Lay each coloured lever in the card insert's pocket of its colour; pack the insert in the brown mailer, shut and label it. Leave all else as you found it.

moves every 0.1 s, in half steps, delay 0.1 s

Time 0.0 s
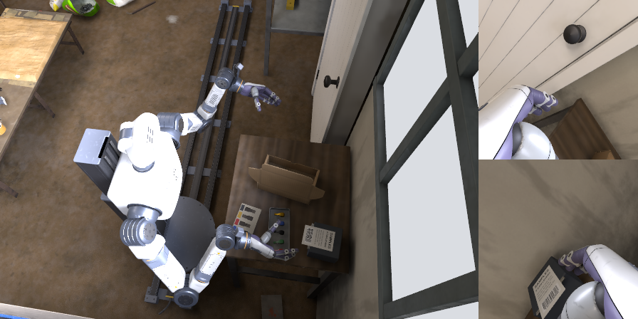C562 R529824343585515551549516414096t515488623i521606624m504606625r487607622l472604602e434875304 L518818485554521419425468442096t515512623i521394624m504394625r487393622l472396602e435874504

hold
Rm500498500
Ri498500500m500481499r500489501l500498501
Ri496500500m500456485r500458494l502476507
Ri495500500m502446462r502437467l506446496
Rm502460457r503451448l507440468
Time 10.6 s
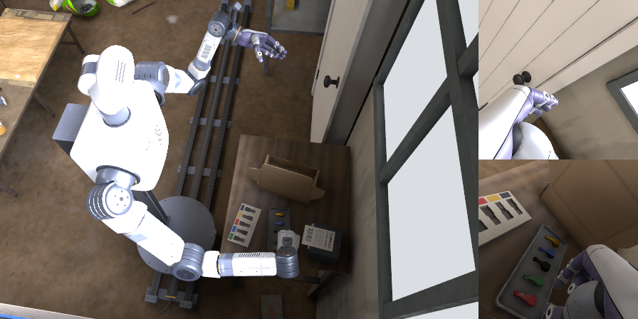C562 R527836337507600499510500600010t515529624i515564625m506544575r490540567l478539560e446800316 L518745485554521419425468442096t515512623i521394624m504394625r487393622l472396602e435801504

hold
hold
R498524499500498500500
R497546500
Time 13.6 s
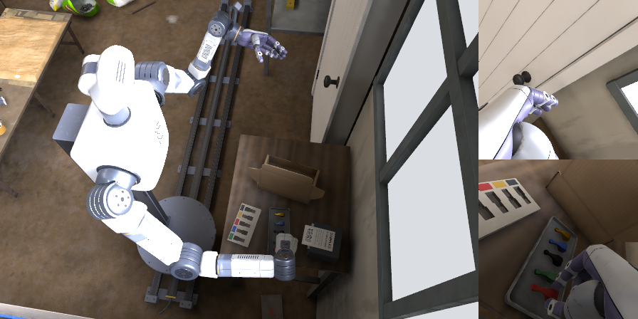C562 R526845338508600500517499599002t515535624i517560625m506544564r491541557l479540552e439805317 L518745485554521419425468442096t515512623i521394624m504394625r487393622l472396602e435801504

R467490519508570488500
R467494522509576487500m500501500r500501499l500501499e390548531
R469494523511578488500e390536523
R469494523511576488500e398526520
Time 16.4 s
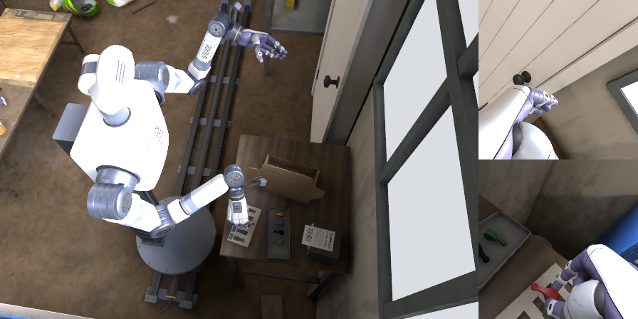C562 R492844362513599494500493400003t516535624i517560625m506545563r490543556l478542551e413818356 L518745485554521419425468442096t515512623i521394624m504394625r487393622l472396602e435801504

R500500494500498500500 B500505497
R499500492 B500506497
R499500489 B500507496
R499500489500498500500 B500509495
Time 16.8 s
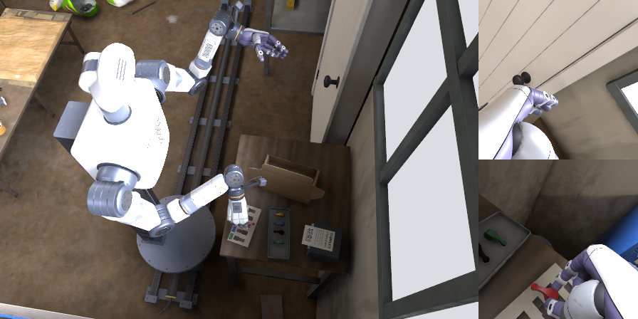C562 R492844362513599494500493400003t516535624i517560625m506545563r490543556l478542551e413818357 L519745487554521418425468443096t515512623i521394624m504394625r487393622l472396602e436801506

R501500487 B500510495
R501500487500498500500 B500511495
R502500486500498500500 B500511494
R502500483500496500500 B499513493
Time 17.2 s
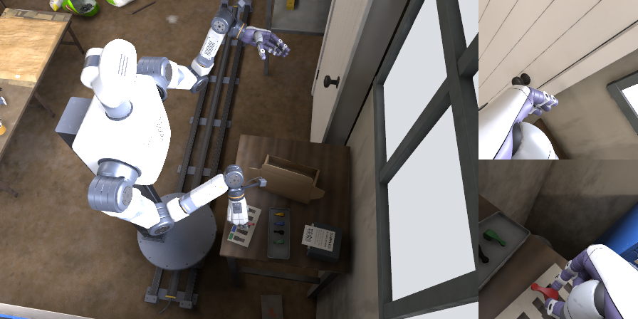C562 R492844362513599494500494400003t516535624i517560625m506545563r490543556l478542551e412818359 L521745489552521417424468444096t515512623i521394624m504394625r487393622l472396602e439801510

R500498482 B499513493
R500498482500498500500 B500514492
R502500480500498500500 B500515492
R503502479500496500500 B499516492
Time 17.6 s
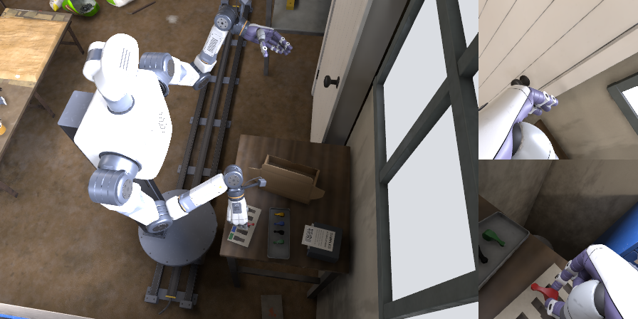C562 R492843362513599494500494400003t516535624i517560625m506545563r490543556l478542551e411819362 L523744492550521416423468446096t515512623i521394624m504394625r487393622l472396602e442801515

R502500480 B499516492
R502498480498496499500 B499516491
R501500477 B499517491
R501500477500496500500 B499517491
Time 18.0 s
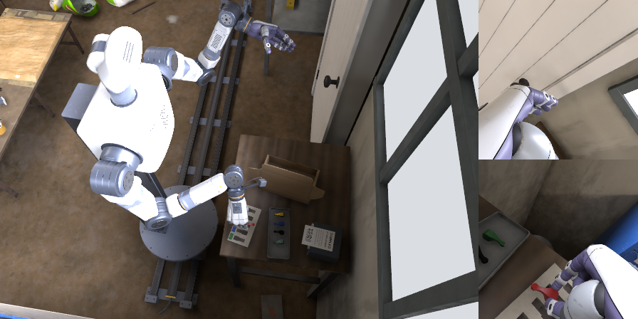C562 R492843362514599493500493400003t516535624i517560625m506545563r490543556l478542551e409819365 L526745496548521415421468448096t515512623i521394624m504394625r487393622l472396602e446801521

R504500477500496500500 B499517491
R504500477500496500500 B499517491
R503500479500496500500e499500477 B498517491
R503500479 B498517491
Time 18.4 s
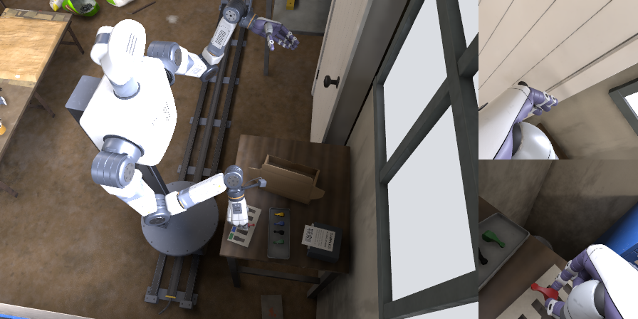C562 R492844362514599494500494400003t516535624i517560625m506545563r490543556l478542551e408819369 L530745499546521414420468450096t515512623i521394624m504394625r487393622l472396602e449801526

R503500476500498500500 B498516491
R504500477500496500500 B498516491
R503500479 B499516492
R504500480500496500500 B498515492
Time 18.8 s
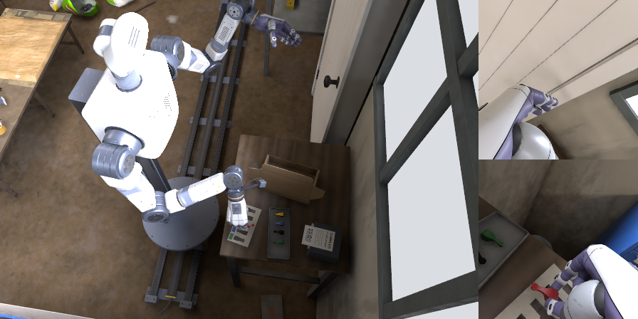C562 R492844361513599493500493400003t516535624i517560625m506545563r490543556l478542551e407819372 L532745502544521412418468452096t515512623i521394624m504394625r487393622l472396602e453801532

R506500481 B498514492
R503498481500498500500 B498514492
R503500481500498500500 B498513493
R502500483500496500500 B498512494
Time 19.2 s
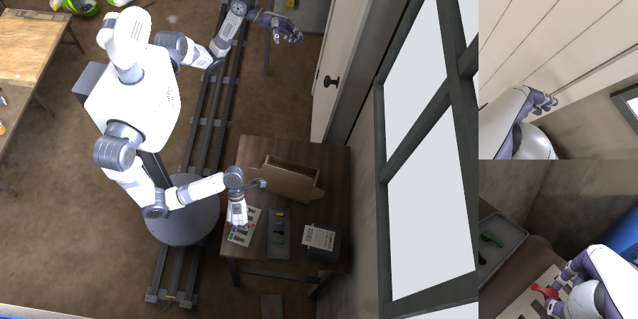C562 R492844361513599494499494400003t516535624i517560625m506545563r490543556l478542551e406819375 L535745505541521411417468454096t515512623i521394624m504394625r487393622l472396602e456801537

R503500484 B498511494
R502500486500498500500 B499510495
R503500487 B499509495
R504500490500498500500 B498508496
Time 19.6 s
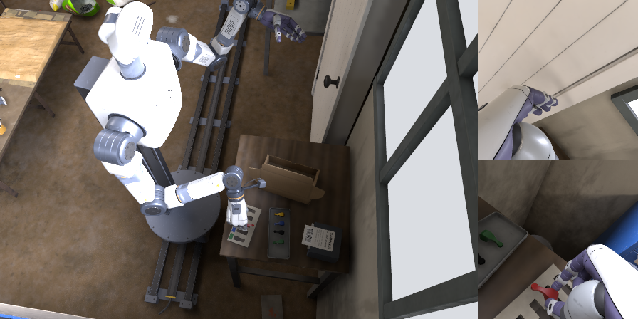C562 R492844361513599494499494400003t516535624i517560625m506545563r490543556l478542551e406818377 L536745508540521411417468455096t515512623i521394624m504394625r487393622l472396602e458801540

R502500491 B499507496
R501500493 B500505497
R502500494 B499504497
R501500493500498500500 B499503498
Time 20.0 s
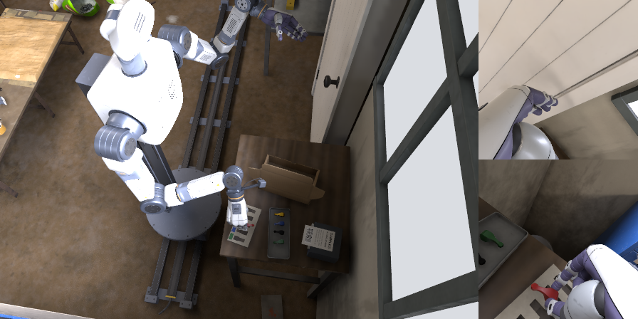C562 R492844361513599494499494400003t516535624i517560625m506545563r490543556l478542551e405818379 L538745509539521410416468456096t515512623i521394624m504394625r487393622l472396602e459801542

hold
hold
hold
R500500500500502500500
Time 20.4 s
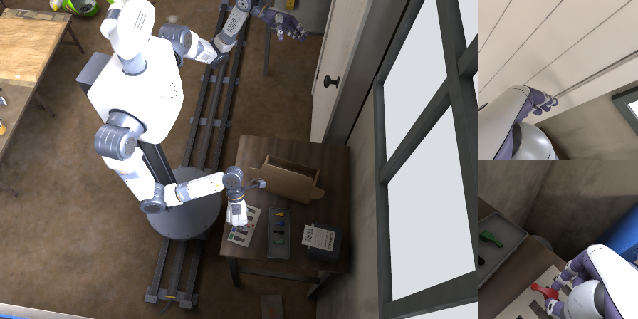C562 R492843361513599494500494400003t516535624i517560625m506545563r490543556l478542551e405818379 L538745509539521410416468456096t515512623i521394624m504394625r487393622l472396602e459801542

R496502507503516503500
R491504516506532502500
R486506522507542504500
R486510522509544505500
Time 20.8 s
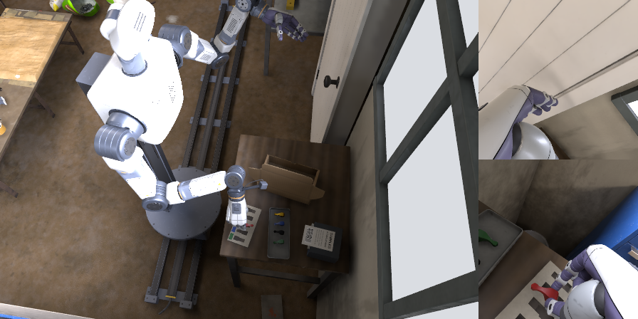C562 R490844363511599495485496401003t516535624i517560625m506545563r490543556l478542551e409818385 L538745509539521410416468456096t515512623i521394624m504394625r487393622l472396602e459801542

R491518516507534504500e527496521
R495524509503520503500e513498503
R496518502502510501500
hold
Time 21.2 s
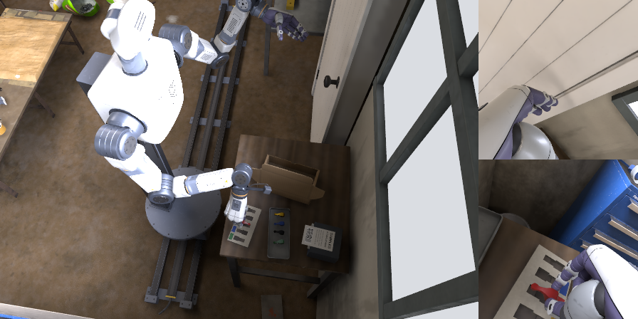C562 R488848366508600496464499407003t516535624i517560625m506545563r490543556l478542551e412818389 L538745509539521410416468456096t515512623i521394624m504394625r487393622l472396602e459801542

hold
hold
R500500500499500502500
R500502500500502503500
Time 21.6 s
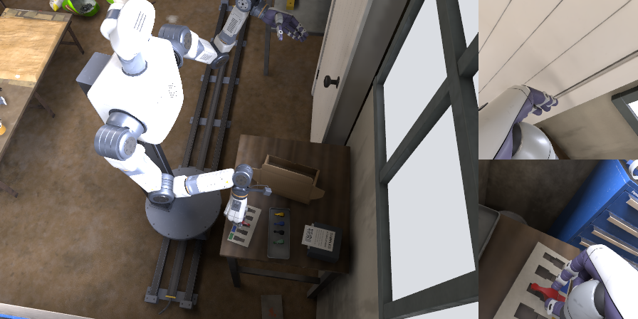C562 R488848366508600497463500407003t516535624i517560625m506545563r490543556l478542551e412818389 L538745509539521410416468456096t515512623i521394624m504394625r487393622l472396602e460801542

R500508500
R500514500500502500500
R499510502
hold
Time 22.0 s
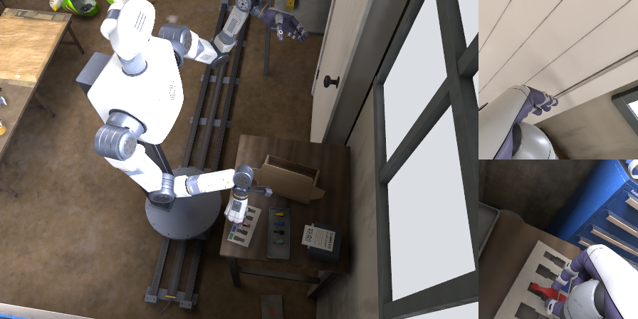C562 R488850366507600497462499408003t516535624i517560625m506545563r490543556l478542551e413818389 L538745509539521410416468456096t515512623i521394624m504394625r487393622l472396602e460801542

R500500500
hold
Rt502508498i501492498
Rt501503499i500497499
Rt500499500i500501500
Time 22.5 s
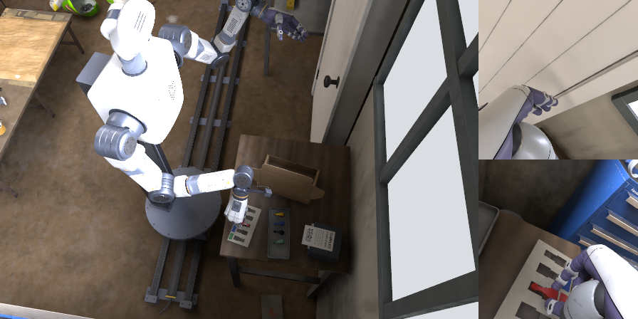C562 R488850366507600497462499408003t516535624i517560626m506545563r490543556l478542551e413818389 L538745509539521410416468456096t515512623i521394624m504394625r487393622l472396602e460801542

Rt500497500i500503500
Rt500496500i500503500
hold
Rt499497500i499501500m500499504r500499504l500499503
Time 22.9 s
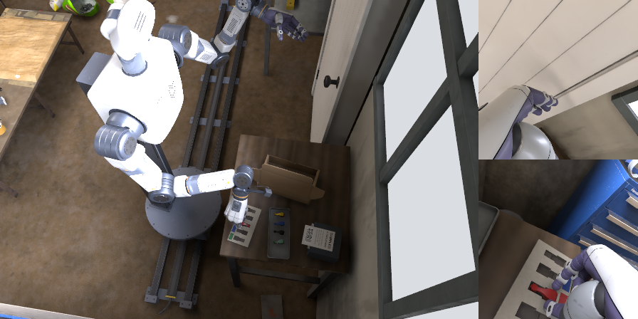C562 R488850366507600497462499408008t516531624i516564625m506545563r490543556l478542551e413818389 L538745509539521410416468456096t515512623i521394624m504394625r487393622l472396602e460801542

Rm500500506
Rr500497504l501498506
Rm500501504r500499505
R500496500m500500502r500499505l500500503
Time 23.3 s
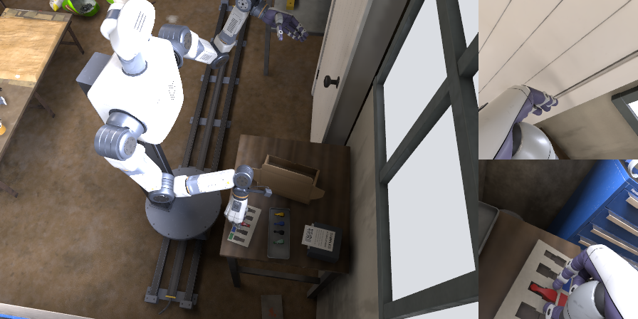C562 R488850366507600497462499408011t515529624i516564626m507545569r490541561l478540556e413818389 L538745509539521410416468456096t515512623i521394624m504394625r487393622l472396602e459801542

R503480500m500500502r500500504l500500502
R510462498500498497500m500500502l500500502e512496508
R535460491498494493500e528492490
R561468485498490490500m500500502r500500501e543488472
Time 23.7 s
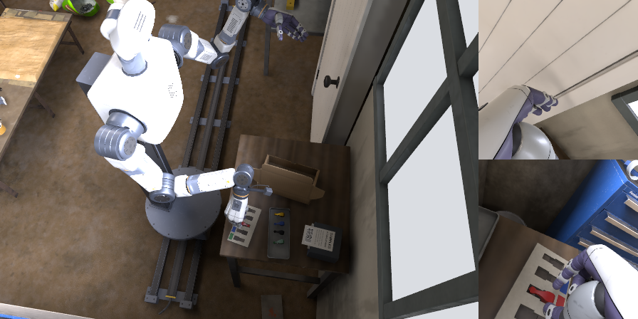C562 R490845365508600497463500407011t515529624i516564626m507545571r490540565l478540559e415817389 L538744509539521410416468456096t515512623i521394624m504394625r487393622l472396602e459801542

R584480477495486488500e552486468
R593488475495486485500e552482480
R593498475495486485500m500499501e549482484
R588506479496486483500e542482486
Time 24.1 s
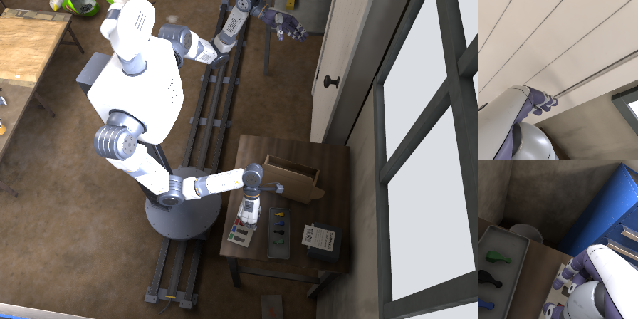C562 R508841361518598495472500404011t515529624i516564626m507545573r490540566l478540559e426814384 L538745509539521410416468456096t515512623i521394624m504394625r487393622l472396602e459801542

R571510483496488486500
R552508487498490490500m500500501
R528506492
R510502498500498497500
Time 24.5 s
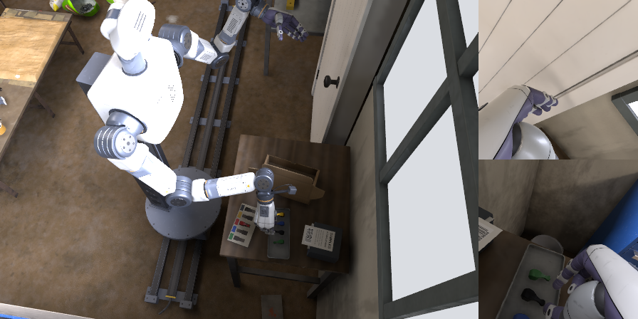C562 R521843357526596494479500402010t515529624i516564626m507544574r490540566l478540559e432811382 L538745509539521410416468456096t515512623i521394624m504394625r487393622l472396602e459801542

hold
hold
R514512496
R527524494e520488486
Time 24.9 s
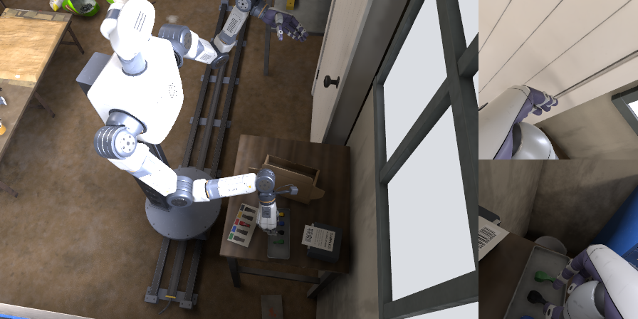C562 R522843357527596494480500402010t515529624i516564626m507544574r490540566l478540559e433811382 L538745509539521410416468456096t515512623i521394624m504394625r487393622l472396602e459801542

R529528494e523486477
R522526493e517490483
R513526498e510494495
R504522501500500497500
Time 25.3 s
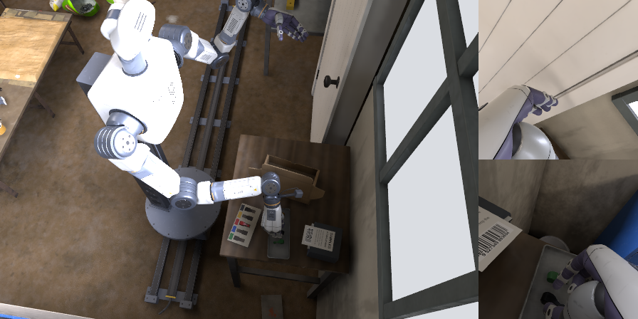C562 R528849356527596494479500402010t515529624i516564626m507544574r490540566l478540559e437808379 L538745509539521410416468456096t515512623i521394624m504394625r487393622l472396602e460801542

R499514502
hold
R501500498
hold
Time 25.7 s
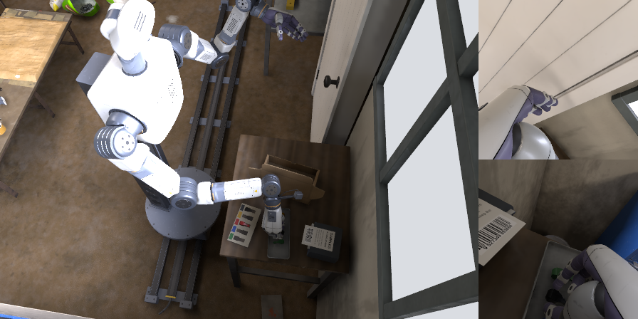C562 R528851356528596494480500402010t515529624i516564626m507544574r490540566l478540559e436809379 L538745509539521410416468456096t515512623i521394624m504394625r487393622l472396602e460801542

Rt500505500i500495500
hold
Rt499505500i500494500
Ri500498500
